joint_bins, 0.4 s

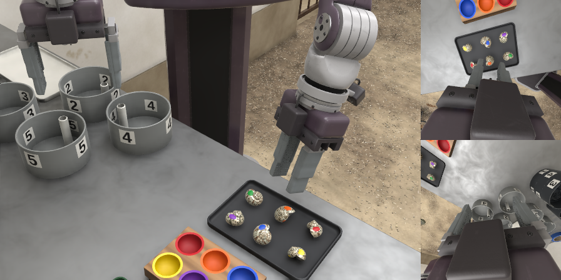R joints 11 27 17 81 0 55 -11, 502 -279 224, 0 0 -100, 0 -100 0, 94. L joints -13 56 13 63 23 37 -76, 605 11 91, 16 -28 -95, -95 -31 -7, 34. Torso joints 742. Camera 1082 -180 571, -76 12 -63, 15 99 0

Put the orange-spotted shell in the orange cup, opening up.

128 128 128 128 128 128 128 255 129 130 130 126 135 126 116 92 128
